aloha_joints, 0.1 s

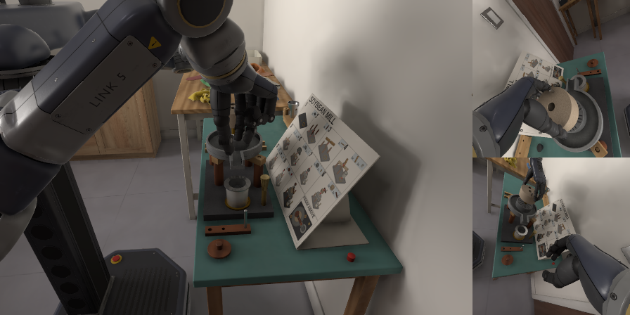R joints 71 89 -51 86 110 -99 -34, 441 -327 1099, 0 0 -100, 55 83 0, 30, tips 14 25 124, 24 69 125, 7 70 125, -10 40 66, -21 39 59. L joints 43 79 -66 104 86 -77 0, 461 75 999, 0 -3 -100, -53 84 -3, 95, tips 15 8 124, 21 -103 125, 4 -101 126, -13 -96 122, -28 -98 106. Torso joints 517. Base. Camera 414 -720 1301, 6 86 -51, 100 -7 -1
[0.758, 1.379, -1.157, 1.817, 1.495, -1.339, -0.001, 0.99, 0.015, 0.008, 0.124, 0.021, -0.103, 0.125, 0.004, -0.101, 0.126, -0.013, -0.096, 0.122, -0.028, -0.098, 0.106, 1.238, 1.547, -0.891, 1.493, 1.917, -1.727, -0.588, 0.31, 0.014, 0.025, 0.124, 0.024, 0.069, 0.125, 0.007, 0.070, 0.125, -0.010, 0.040, 0.066, -0.021, 0.039, 0.059, 0.517, 0.000, 0.000, 0.000]

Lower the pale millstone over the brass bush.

[0.757, 1.381, -1.158, 1.817, 1.496, -1.341, 0.000, 0.83, 0.017, -0.036, 0.125, 0.019, -0.078, 0.129, 0.005, -0.084, 0.125, -0.012, -0.091, 0.123, -0.028, -0.098, 0.106, 1.238, 1.547, -0.891, 1.492, 1.918, -1.728, -0.588, 0.31, 0.015, 0.025, 0.124, 0.024, 0.069, 0.125, 0.007, 0.070, 0.125, -0.010, 0.040, 0.066, -0.022, 0.039, 0.059, 0.517, 0.000, 0.000, 0.000]
